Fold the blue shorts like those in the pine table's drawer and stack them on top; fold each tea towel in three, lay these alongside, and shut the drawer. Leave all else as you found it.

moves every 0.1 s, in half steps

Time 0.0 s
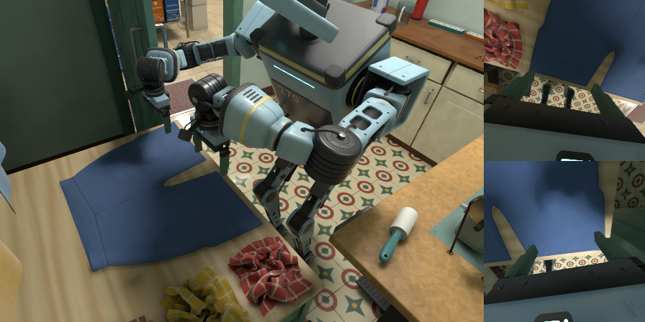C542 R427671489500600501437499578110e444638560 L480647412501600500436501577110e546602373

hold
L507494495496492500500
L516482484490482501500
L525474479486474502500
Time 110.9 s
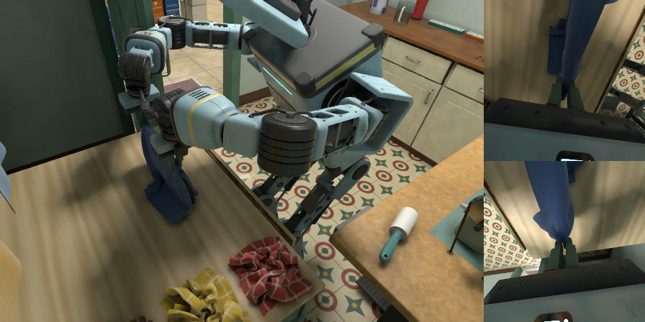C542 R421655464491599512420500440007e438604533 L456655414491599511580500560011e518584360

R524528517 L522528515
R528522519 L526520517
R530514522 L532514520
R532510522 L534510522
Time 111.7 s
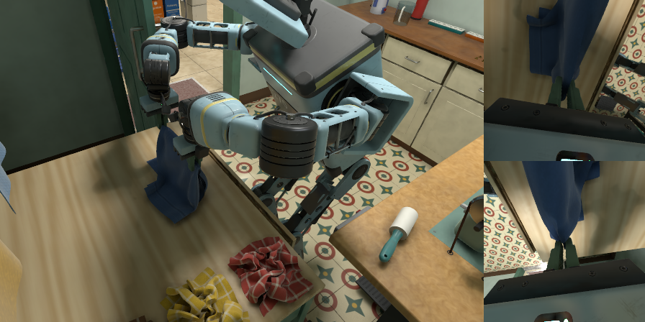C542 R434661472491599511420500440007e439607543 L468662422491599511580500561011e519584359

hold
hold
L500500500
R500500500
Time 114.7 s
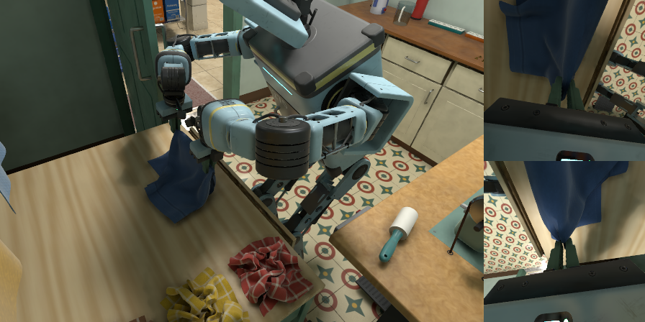C542 R443670479491599511420500440007e442625548 L477671429491599511580500561011e517587360

R524524517e502488520 L526524517
R524524517e504502519 L526524517
R524524517e506510519 L524524517
R526526519 L526526517
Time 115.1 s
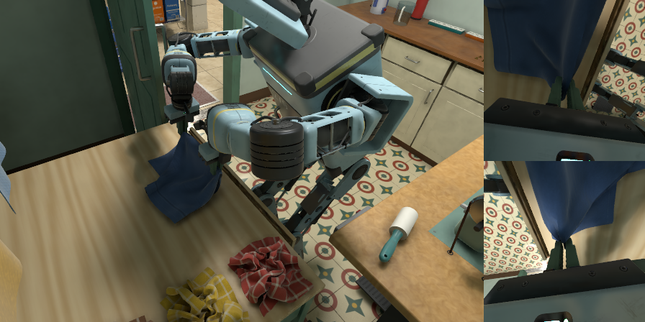C542 R449676482491599511420500439007e443625552 L483676432491599511580500561011e515589361

R526524517 L526524517
R526524517 L524524517
R524526517 L524524517
R524526517 L526524517
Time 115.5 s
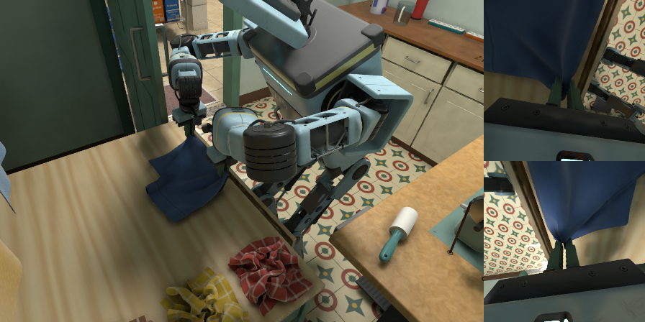C542 R454681486491599511420500439007e444628555 L488681436491599511580500561011e512592363

R524524517 L526524517
R526524517 L526524517e486514515
R526524517 L526526519e484514516
R524524517 L526524519
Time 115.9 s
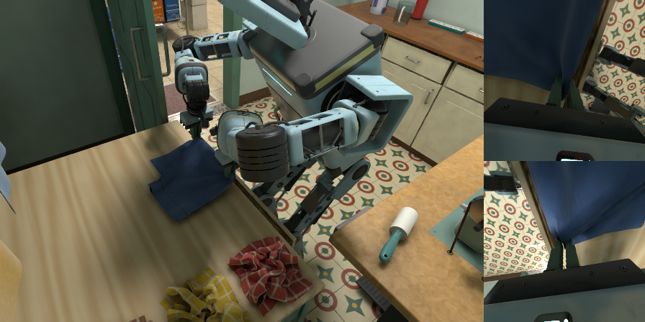C542 R459686489491599511420500439007e446631558 L493686440491599511580500560011e509596366

R520520514 L521520512
R511508507 L509508507
R504504502
L500500500
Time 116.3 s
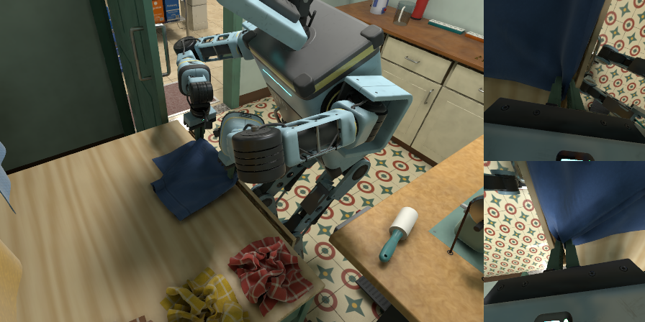C542 R461689491491599511420500439007e447633559 L496689441491599511580500560011e508598368

hold
R500498500498500500537 L500500500500500500533
R502498502 L502500500
R504500504 L504500502
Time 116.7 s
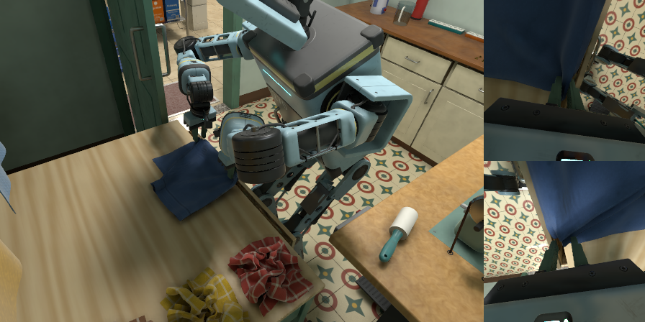C542 R462688491491599510420500439033e447633560 L496689441491599511580501560011e508598368

R504500504 L506500503502498500500
R504500502 L506498503
R507494505e502490504 L509492505
R511486509 L511486507
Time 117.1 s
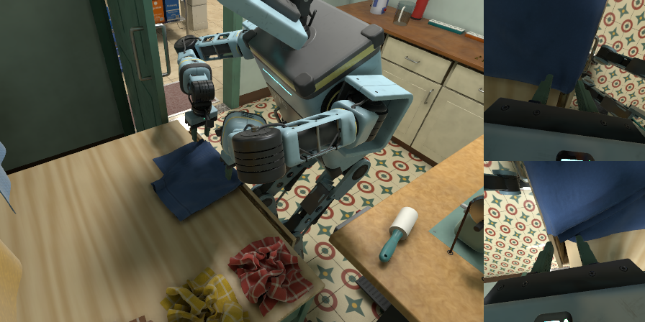C542 R463687492491599511420499439044e447632561 L498687442491599512579500561044e508598368

R513480512 L513482510
R515482510 L515482510500500498500
R511468505 L511468507
R506454503 L506454503
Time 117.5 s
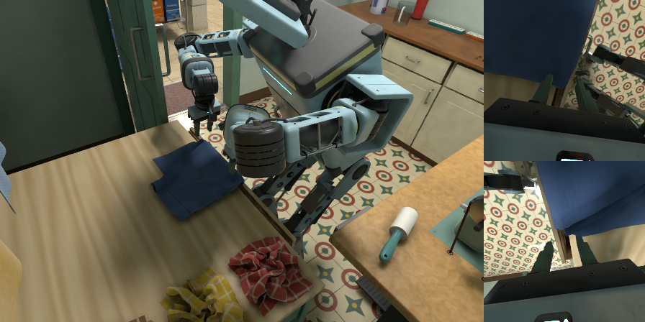C542 R466682494491599510420499439044e447630562 L500682444491599512579500561044e508595368

R500446502 L502446500
R500446500 L500446500
R500462500 L500462500
R500484500 L500484500
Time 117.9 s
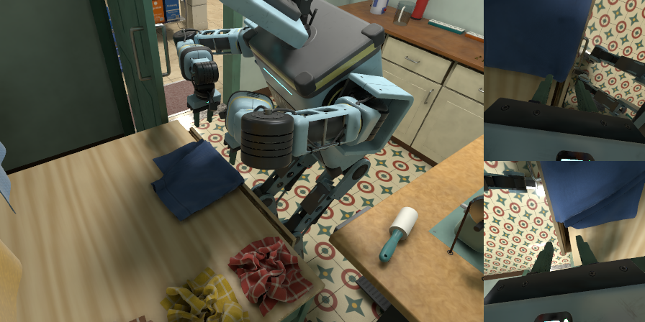C542 R466672494491599510420499439044e446625561 L500672444491599512579500561044e511588367

hold
hold
L467508490504500504483e507504489
L436514479507498507500e515514478
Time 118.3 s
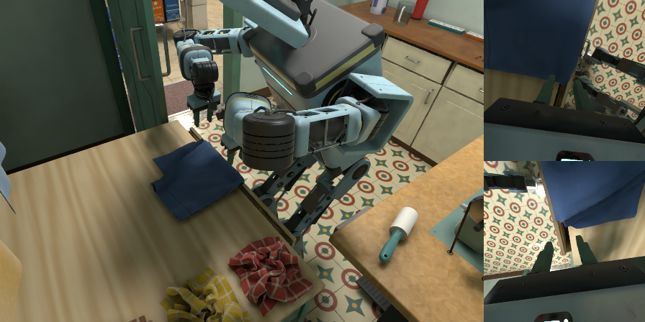C542 R466672494491599510420500439044e446625561 L496673443490599513579500561029e511588366

L423518473511498507500e520520470
L422518475511498509500
L424518477509498509500
L422514477509498509500
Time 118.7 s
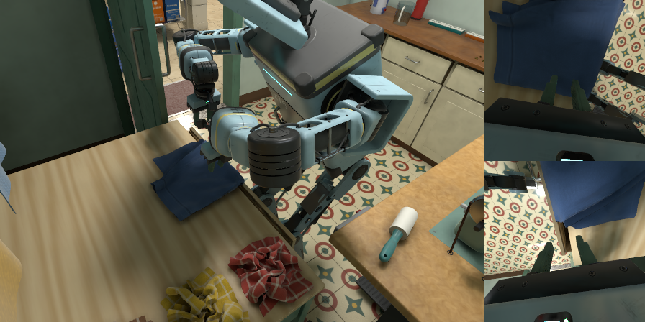C542 R465672494491599510420499439044e446625561 L479677437484597520578500562027e514593361

L422516475511496509500
L424516475511496509500e508526487
L424516475511498509500e503522494
L422516475509498509500e500524496
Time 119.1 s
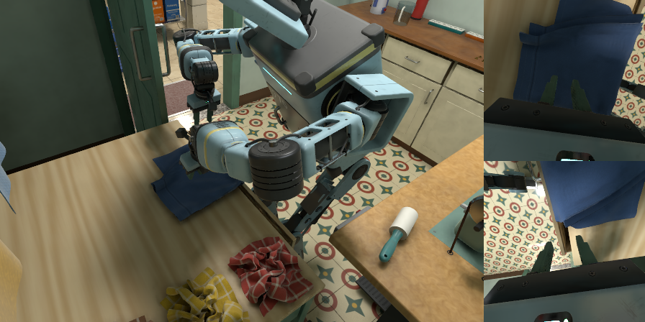C542 R465672494491599511420500439044e446625561 L463681432477593528577500564027e516599358

L422518475509498509500e496528502
L424518477511498509500
L424516477511496511500
L430516478509496509500
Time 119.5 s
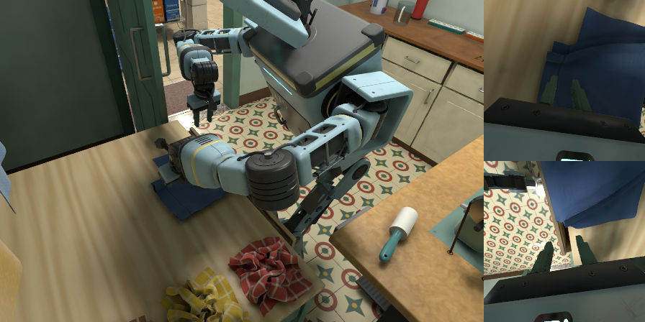C542 R465672494492599511420500439044e446625561 L447685427470589534575500566027e515606359

L455520485505498507500
L483524494
L498526500
L502526500500500500500e495510506
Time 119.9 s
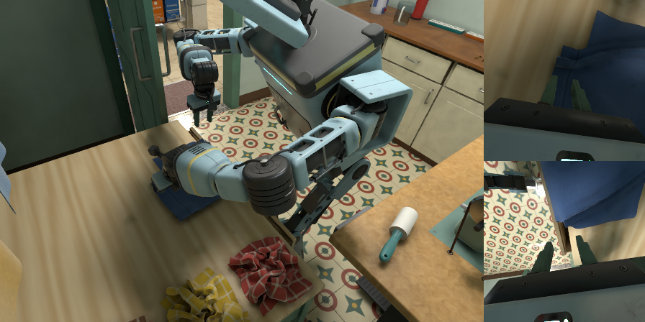C542 R465672494491599511420500439044e446625561 L443689425469588535575501566027e514611360

L502528500e495510506
L498526502
L493516509
L486506517
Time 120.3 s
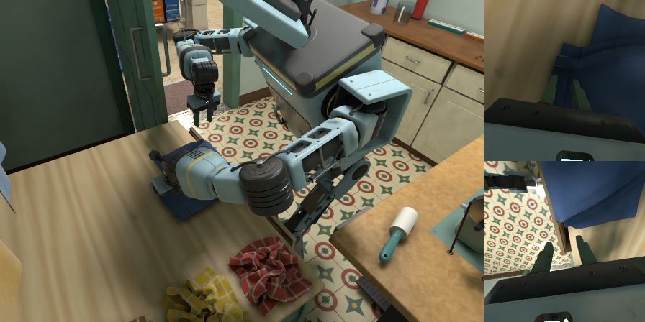C542 R465672494491599511420500439044e446625561 L442694427469588535575500566027e513613361

L484502520
L482502520
L481500522
L482500520
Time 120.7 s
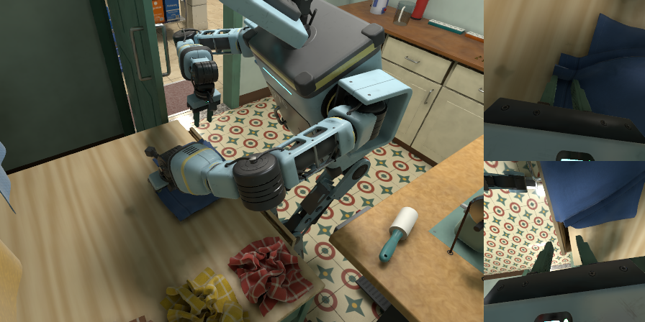C542 R465672494491599511420500439044e446625561 L438695431469588535575500566027e509615366

L483500522
L484500520
L484500520
L482502520e485500522
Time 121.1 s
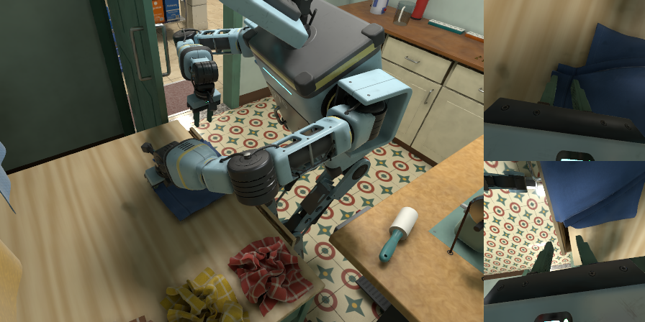C542 R465672494491599511420500439044e446625561 L435695435469588535575500566027e506616370

L481502522e483500526
L481500522
L484500520
L484502520
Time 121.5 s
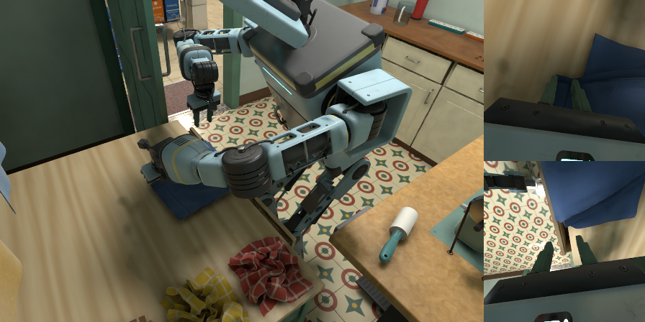C542 R465672494491599510420500439044e446625561 L431695439469588535575500566027e503617375

L482502520
L482500520
L482500520
L484496520
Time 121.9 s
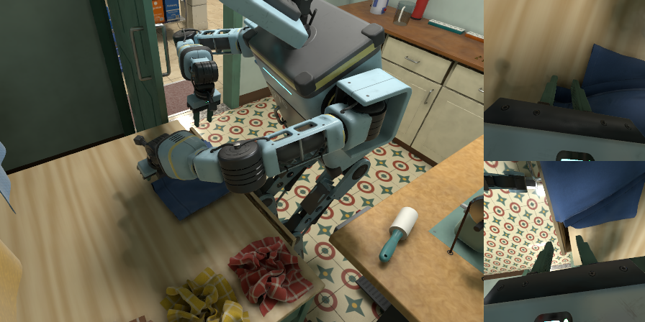C542 R465672494491599511420500439044e446625561 L427695444469588535575500566027e501618380

L491472511
L498444504e496462496
L500430500e499452490
L502436500e501460490
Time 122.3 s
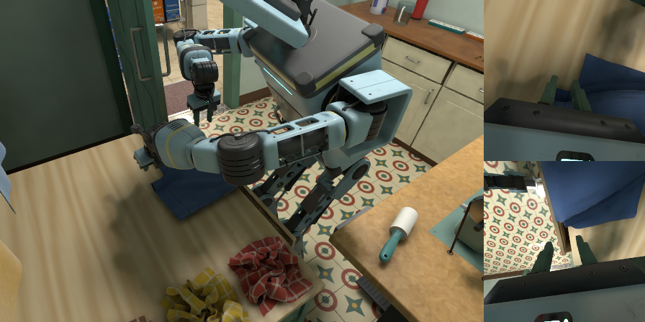C542 R466672494492599511420500439044e446625561 L426684445469588535575501566027e500612380

L500460500
hold
hold
L500500500
B499500500
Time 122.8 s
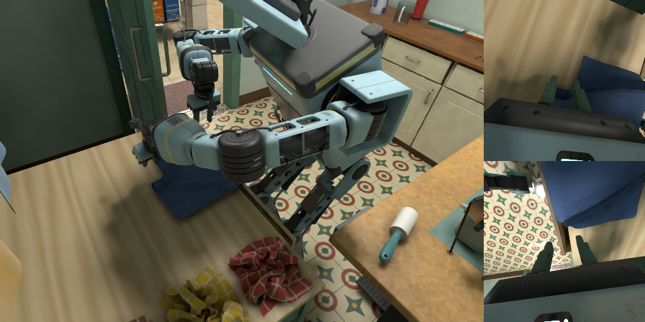C542 R465672494492599510420500439044e446625561 L426680445469588535575500566027e500609380

B495498501
B487496503
B477493506
B467490508
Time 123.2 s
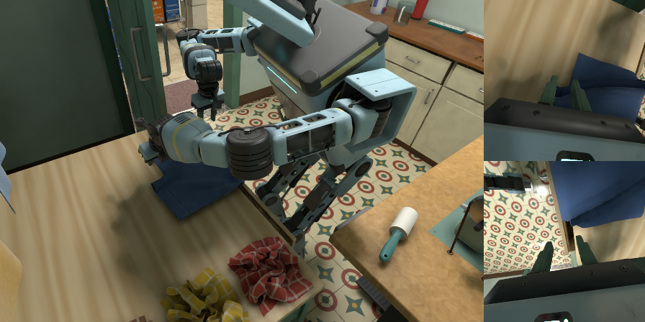C542 R470672498492599511421500439044e449625564 L431681448469588535574500567027e505609383

B459487510
B452485512
B446483513
B441481514
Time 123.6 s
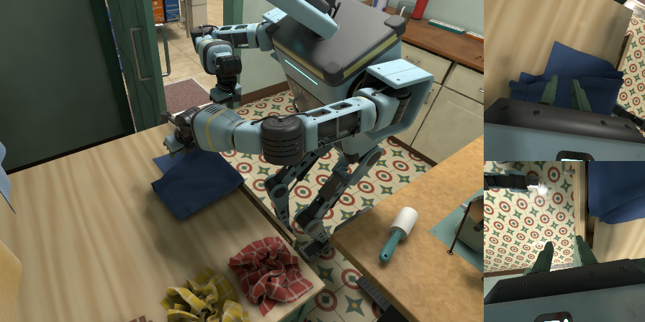C542 R486672510491599510423500436044e462625574 L449680459467588534572500569027e524609395

B437480516
B435479517
B434479516
B435479516
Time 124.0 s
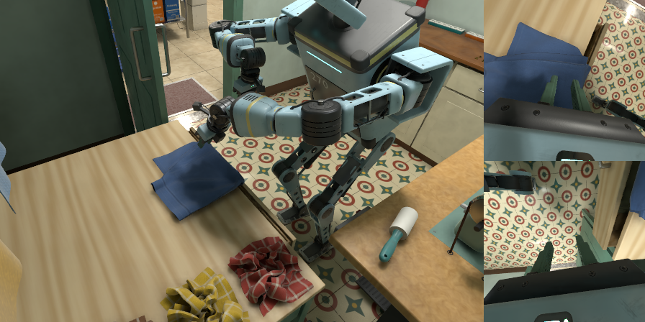C542 R504672524491599510426500433044e478625589 L469680472466588532569500572027e549609413

B437480516
B440481515
B445483513
B451484512
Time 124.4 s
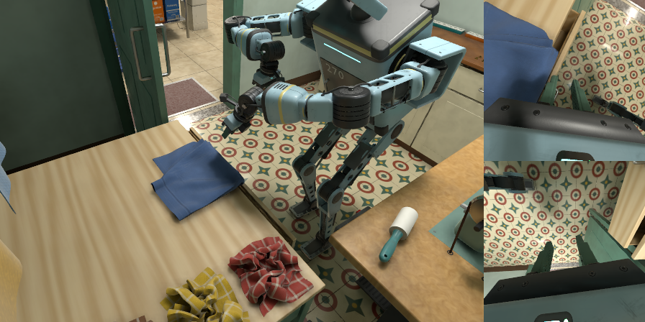C542 R522672540490599509429499429044e494625604 L490680486464588530566501575027e572609431

B458486511
B465489509
B474492506
B484495504
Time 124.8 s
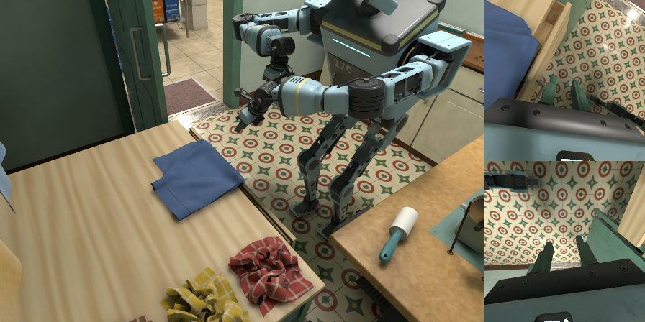C542 R533672551490599509431499427044e502625613 L502680496463588529563501577027e585609442

B493498502
hold
hold
hold
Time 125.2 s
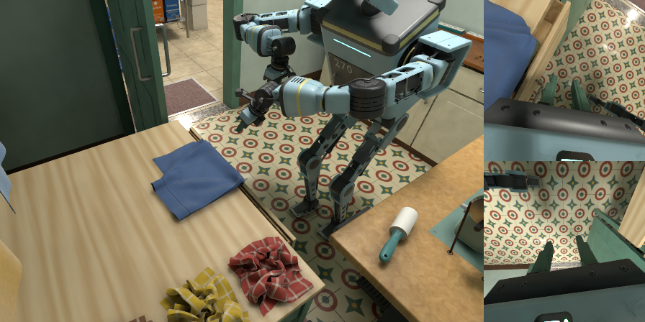C542 R533672551490599509431500427044e503625614 L502680496463588529563500577027e587609444

hold
R493518475491502509500 L515498478485502504533
R482534450480504516500 L527496455473502509500
R479542439476506519500 L533494443469502510500
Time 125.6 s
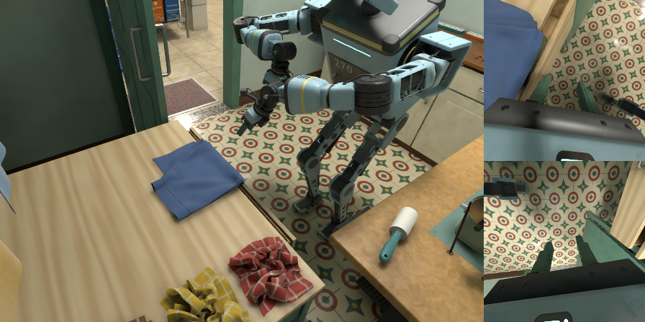C542 R531677544483598500430488429044e503627612 L506680490460590518564513576057e589605441

R481540441476506519500 L532496447467502508500
R481540439476506519500 L532494447467502508500e516452488
R479540439476506519500 L532492445467502510500
R479540439478506520500 L532494445467502510500
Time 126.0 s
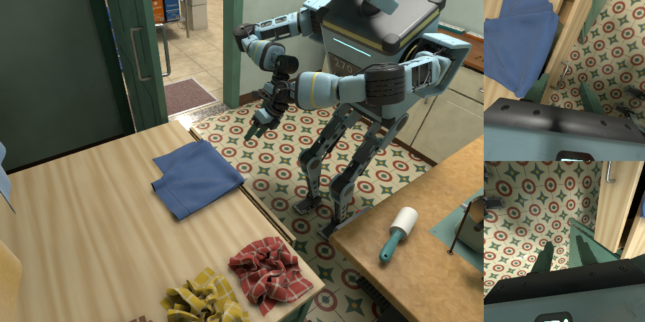C542 R527685533470595487430469435044e505634607 L512678480454589500563533570060e592596438

R479538439475506521500 L532494445467502508500
R479538441475506521500 L532492445467502508500
R479538441476506519500 L532492447467502508500e515476490
R481538441476504519500 L532492447467502508500e511478495
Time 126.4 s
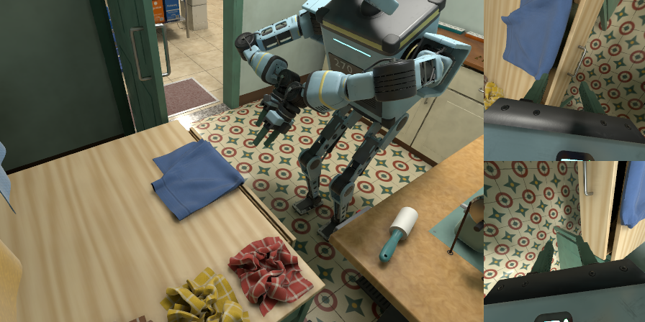C542 R523693521456586473434449445044e507642601 L519677469448583480562553558060e596591435

R481538441476504519500 L532492447467502510500e513484491
R479536441476506519500 L532490447467502510500e516494486
R481538441477506522500 L530492449469502508500e519514478
R483538440479504524500 L512494463477502509500e512520481
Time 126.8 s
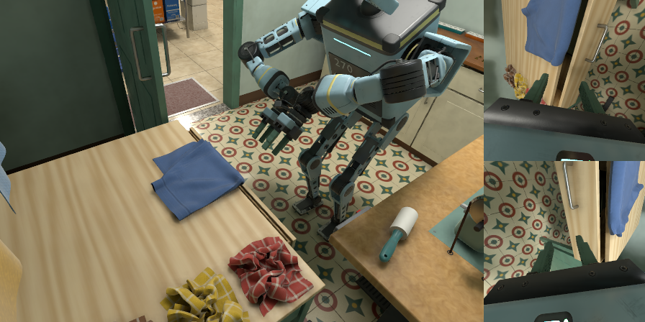C542 R518702506441570460443429460044e511650595 L527675456442571460558571541060e600590432

R485540436481500524500 L498504482486500513500
R485538434481500524500 L487500488490500513500
R487540434481500526500e532532447 L487502490490500513500e498528496
R487540436481500526500e535530444 L487502490490500513500e501534494
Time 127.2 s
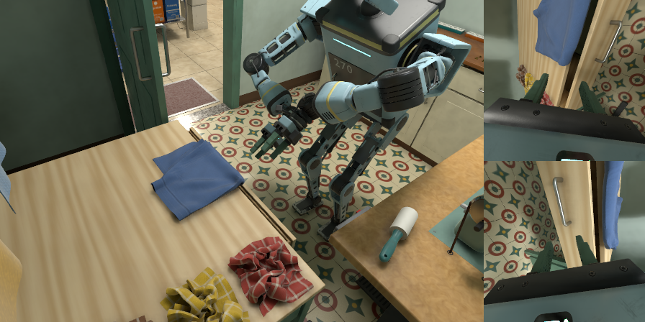C542 R515711492430552451457414471044e518658585 L525675454435562455551579535060e600595431

R487540436483500526500 L487502490492500513500e501534494
R487540436483500524500 L485500490492500513500
R487538436483500524500 L487500490490500513500
R487538434481500526500 L487500490490500513500
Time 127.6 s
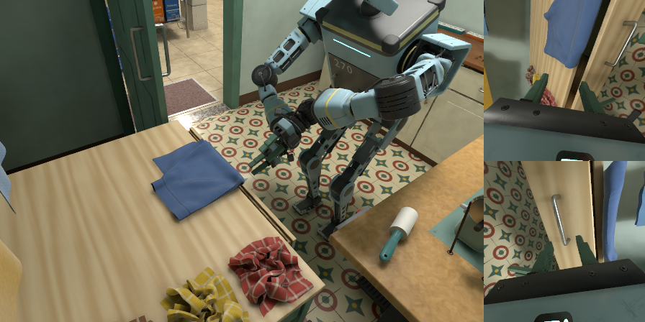C542 R512719478422531446474405482044e527665572 L522675452430552452543585529060e600600430

R489538440483500524500 L489502491492500513500e500528498
R494522463490500515500 L493502493495500509500e505524494
R497506488
hold
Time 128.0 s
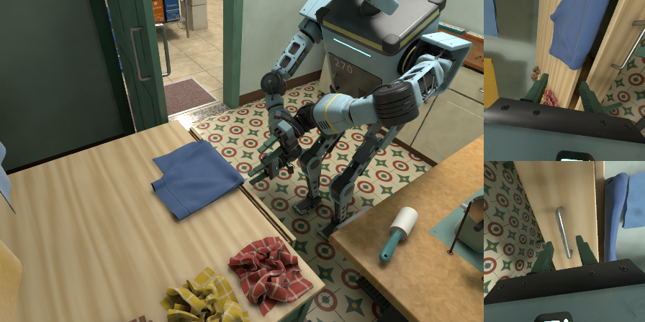C542 R512723472420520444483402488044e537668563 L520675451427547450538588527060e600604430

hold
hold
hold
R498500500
R498500498
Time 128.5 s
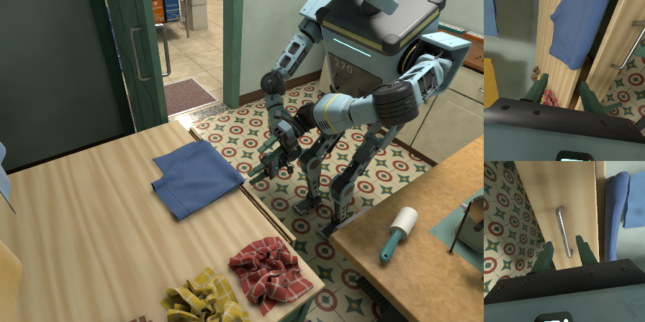C542 R511723472420521444483402488044e537668563 L520675451427547450538588527060e600604430

hold
hold
hold
R489502493
R478504485
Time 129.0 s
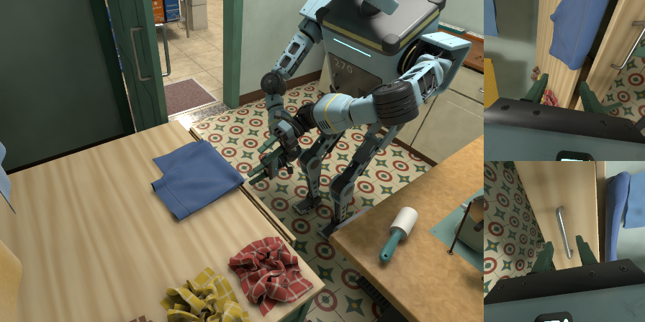C542 R510723471420521444483402488044e537668562 L520675451427547450538588527060e600604430

R474506483
R476506483
R474506483
R474506483
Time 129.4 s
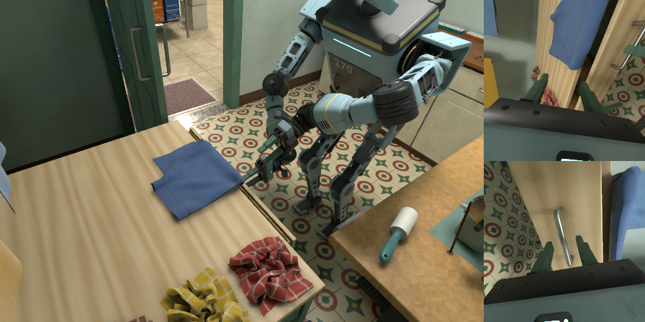C542 R505724467420521444483402488044e539667559 L520675451427547450538588527060e600604430

R474506483
R476506483
R485504490
hold
